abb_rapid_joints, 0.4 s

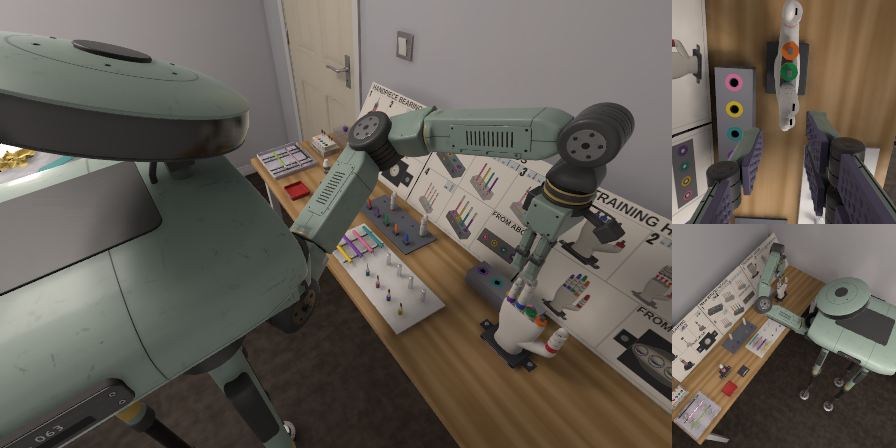R joints -22 116 71 95 61 105 12, 617 -249 253, 0 0 -100, -100 6 0, 30. Torso joints 603. Base. Camera 123 -383 723, 40 63 -67, 81 -58 -7
MoveAbsJ [-21.7,115.9,70.8,94.6,61.5,104.9,12.2], vmax, fine, tool0;
g_MoveTo 30.3;
Set_torso [603.0];
Set_base [0.0,0.0,0.0];

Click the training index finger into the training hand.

MoveAbsJ [-34.4,112.1,67.8,99.9,63.3,106.5,19.9], vmax, fine, tool0;
Set_base [0.1,0.0,0.0];
